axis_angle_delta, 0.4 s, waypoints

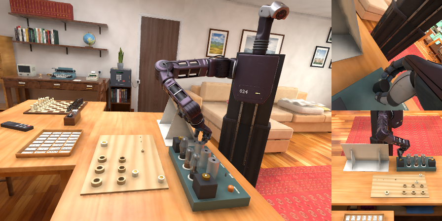R 281 -177 879, 1 0 -100, -88 47 -1, 29, tips 13 18 105, 20 60 105, 6 60 105, -8 34 55, -18 33 49. Base. Camera 1074 27 1259, -85 -44 -28, -48 88 8

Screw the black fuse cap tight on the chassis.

position: -0.1 0.1 0.0; rotation: 0.00 0.01 1.00 44.0; thumb: 0.0 0.0 0.0; index: 0.0 0.0 0.0; middle: 0.0 0.0 0.0; ring: 0.0 0.0 0.0; little: 0.0 0.0 0.0
base: 0.0 0.0 0.0
